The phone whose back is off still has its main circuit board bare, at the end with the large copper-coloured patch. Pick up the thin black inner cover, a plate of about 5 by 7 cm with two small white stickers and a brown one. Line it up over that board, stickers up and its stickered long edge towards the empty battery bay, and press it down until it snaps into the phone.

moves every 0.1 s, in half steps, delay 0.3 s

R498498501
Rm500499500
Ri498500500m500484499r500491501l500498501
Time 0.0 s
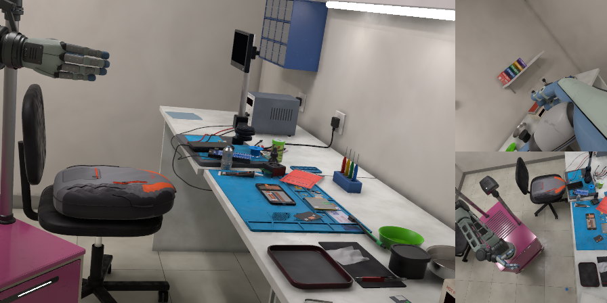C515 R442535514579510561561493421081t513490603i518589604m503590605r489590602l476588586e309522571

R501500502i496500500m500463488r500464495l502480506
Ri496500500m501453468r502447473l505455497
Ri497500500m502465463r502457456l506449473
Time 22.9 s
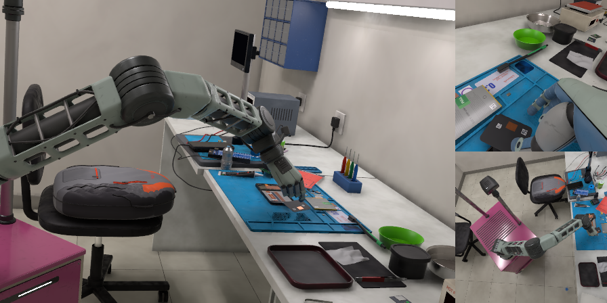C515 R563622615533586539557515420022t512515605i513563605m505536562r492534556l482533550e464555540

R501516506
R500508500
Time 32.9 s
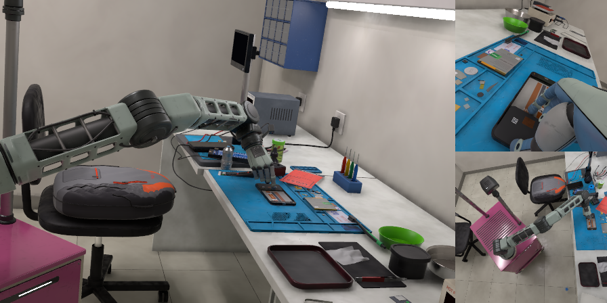C515 R548628653536593508525498403026t513513604i513565605m506537563r492534555l482533550e458579592

R490492528
R488496529
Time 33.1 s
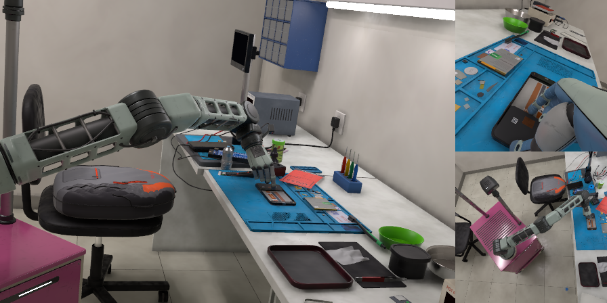C515 R548627653536593508525498403027t512511604i513565605m506537563r492534555l482533550e458579592

R492500523
R496504514t500501500
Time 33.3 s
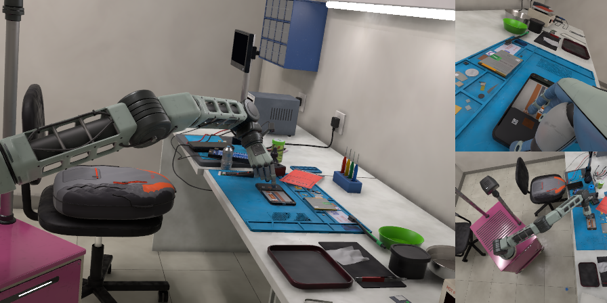C515 R548627655536593508525498403027t512512604i513565605m506537563r492534555l482533550e456581595

R497506504
R497502499
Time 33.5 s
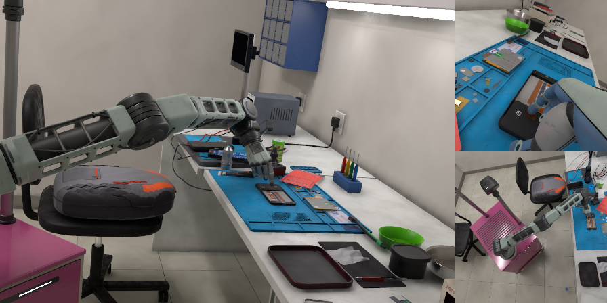C515 R547627658536593508525498403026t512512604i513565605m506537563r492534555l482533550e455584598

R497502499
R497504499
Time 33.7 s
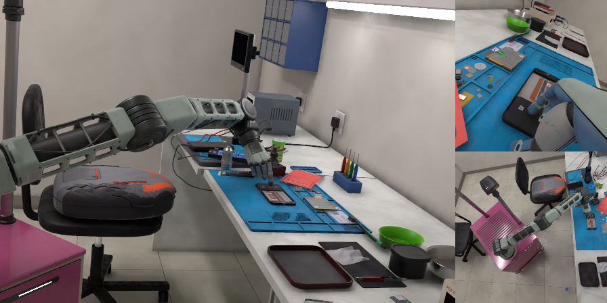C515 R547628659536593508524498403026t512513604i513565605m506537563r492534555l482533550e455585599

R498508501
R498512501
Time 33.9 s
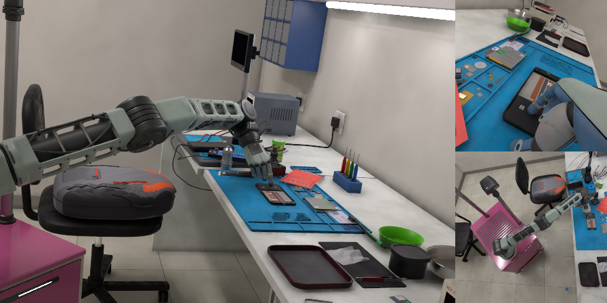C515 R547628659537593508525498403026t512513604i513565605m506537563r492534555l482533550e455584599

R498514501
R500514500
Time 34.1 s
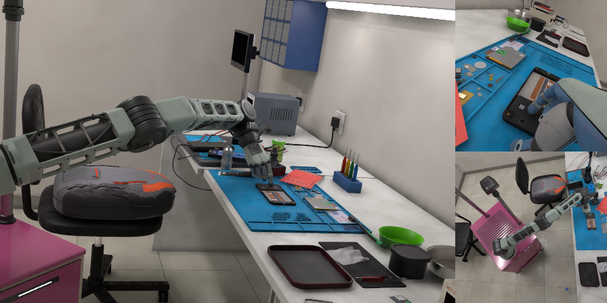C515 R547628659537593507525498403026t512513604i513565605m506537563r492534555l482533550e455585599

hold
hold
